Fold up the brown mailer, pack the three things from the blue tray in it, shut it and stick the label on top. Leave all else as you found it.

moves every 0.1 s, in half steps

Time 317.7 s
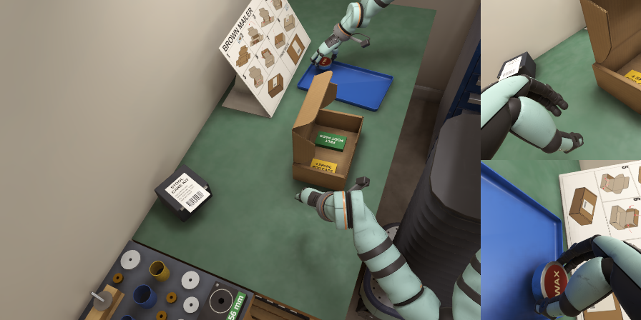C554 R543739521491597523407500464048t513507605i518567605m503568605e617642505 L520718368517594530587500450036t512485605i518437605m503437605e573703286

R528466423500492500500
R531468411500490500500
R533468407500490500500
R531470405498488499500
R529470404498488499500
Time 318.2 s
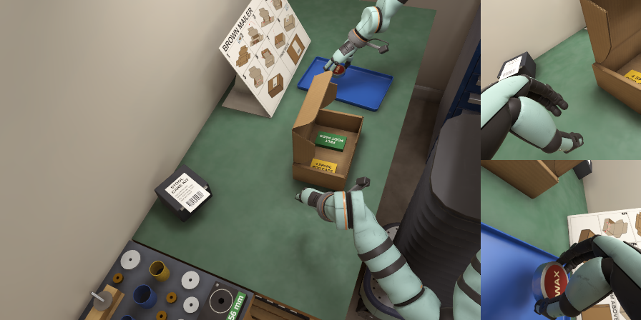C554 R552729496489597522410500456048t513507604i518567605m503567605e624631507 L520718368517594530587500450036t512485605i518437605m503437605e573703286

R527468404500490500500e493466490
R525468403500490500500e485470487
R523470405499488498500e486478490
R519470404499488498500e475478485
R518474401498490499500
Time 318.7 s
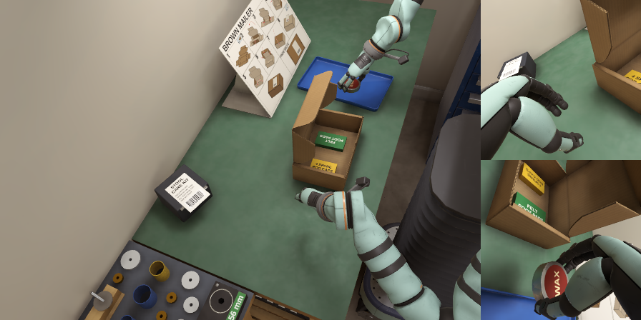C554 R558721470487597521415500447048t513507604i518567605m503567605e621623504 L520718368517594530587500450036t512485605i518437605m503437605e573703286

R509472403500490500500
R499474402500488500500
R486484404498490499500
R468496408498492499500e421504450
R450510421500494500500t501512499e416510443
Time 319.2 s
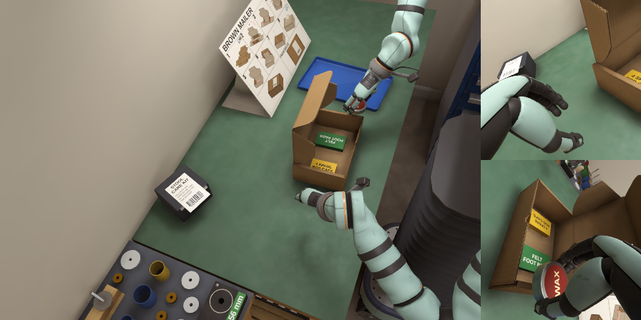C554 R556717443486597520420501440048t513507604i518567605m503567605e605621495 L520718368517594530587500450036t512485605i518437605m503437605e573703286

R431524443e427526448
R428528469e447530460
R437524495e465522471
R459514507e482512484
R483504508e493510496
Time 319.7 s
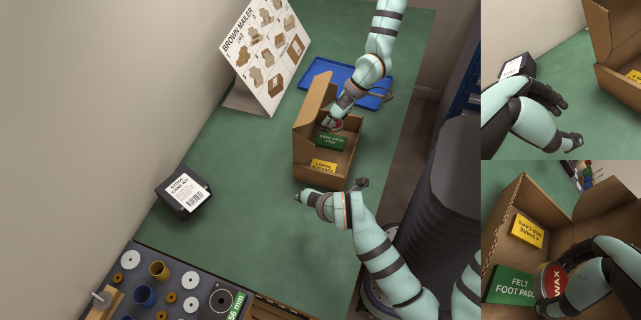C554 R539724435486597520421501439048t513507604i518567605m503567605e591626483 L519718367517594530587500450036t512485605i518437605m503437605e573703286

Re501508502
R501496502499500502500
hold
R501510502
R503538503
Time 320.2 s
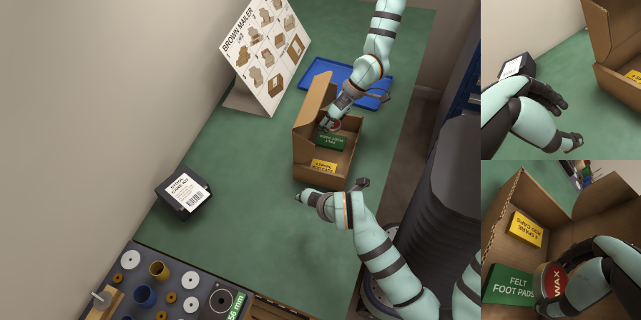C554 R538725436485597519421500439048t513507604i518567605m503567605e591629484 L519718367517594530587500450036t512485605i518437605m503437605e573703286

R503554503e495552505
R503552503e494552500
R504544501e498544501
R504532499e499534502
R502516499e497520497
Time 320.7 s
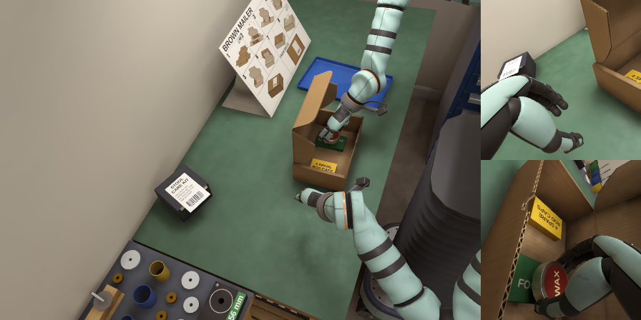C554 R539738437485597519421500439048t513507604i518567605m503567605e590641485 L519718368517594530587500450036t512485605i518437605m503437605e573703286

hold
R502498501
hold
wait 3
R504496501
hold
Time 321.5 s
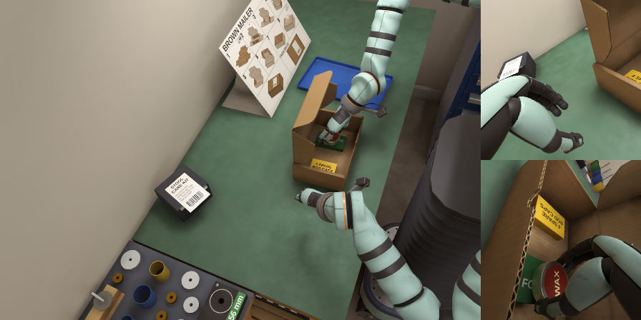C554 R539740436485597519421500439048t513507604i518567605m503567605e590642485 L519718367517594530587500450036t512485605i518437605m503437605e573703286

hold
hold
Rt501506500i499497500m500498500 L509500540500492500500t500505500i500495500m500495500
R502496501t500499500i500499500m500499500 L517504580500484500500t500511500i500489500m500489500
R501492502i500501500m500501500 L519506593500482500500t500515500i500484500m500485500
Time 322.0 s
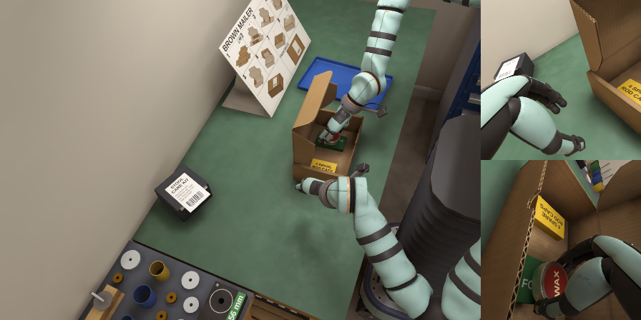C554 R539739436485597519421500439050t513506604i518568605m503568606e590642485 L521719379515594531590500457050t512492605i518429606m503429605e570706293

R501484502t500499500i500502500m500502500 L518504590500482500500t500517500i500483500m500483500
R504460501t500499500i500503500m500503500 L516502575500484500500
R504436499t500498500i500503500m500503500 L515504558500488500500
R506430493498504499500t500494500i500508500m500508500 L515516542
R508434488497508497500t500496500 L515528529500498500500
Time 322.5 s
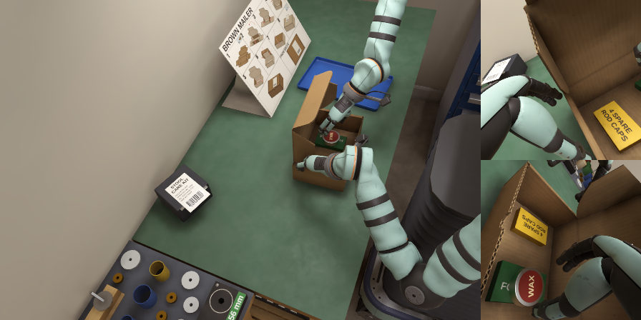C554 R539728436486597519420500439057t513503604i518573606m503572606e592631485 L524722395512594532594499467078t512506605i518415605m503415605e569712311

R511446482496516493500e496442478 L508520515t500501500
R515456475495522488500
R519458468493528488500
R520452466491532487500
R523448469490532485500
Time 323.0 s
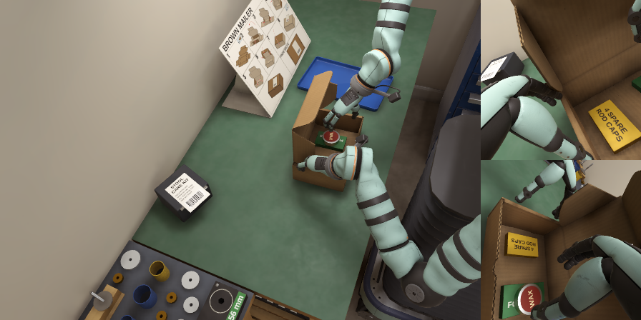C554 R544714428501599514408506462064t513501604i518577605m503577606e591617478 L525725397512594532595499467079t512506604i518415606m503415605e570713313

R524448474492532485500
R523446477492534485500
R518442480490534485500e512434458
R513440483490532485500
R508438486492532485500
